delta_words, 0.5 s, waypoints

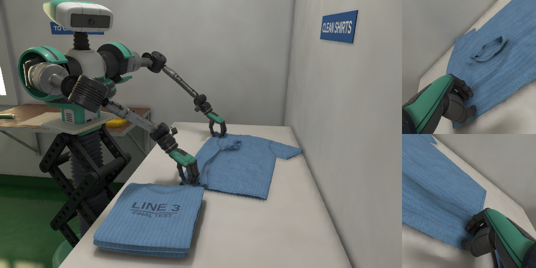R -52 571 1109, 3 100 -1, 95 -3 -32, 20, tips 15 30 125, 21 65 126, 4 65 125, -12 65 122, -28 67 109. L 91 571 1641, 1 100 0, -95 1 32, 20, tips 15 -30 124, 21 -65 125, 4 -65 125, -13 -65 122, -28 -68 109. Base. Camera 589, 0 32 95, 100 0 0

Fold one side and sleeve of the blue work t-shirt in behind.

R left 23 down 3 away 6 tipaway 0 open 2t500497499i501500500m500500500l500500500 L left 8 down 2 away 4 tipaway 0 open 2t500502501i500501500m500500501r500499500l500500500 B500500500
